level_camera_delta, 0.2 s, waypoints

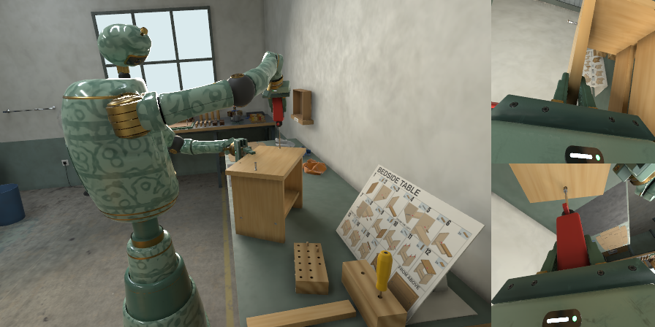R 130 169 1188, 15 87 47, -96 2 27, 42. L 6 352 1122, 51 0 -86, 0 100 0, 18. Base. Camera 1443, -2 32 95, 100 7 0

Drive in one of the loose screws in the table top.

R501506500500503501490 L500500500500500500482 B500500500
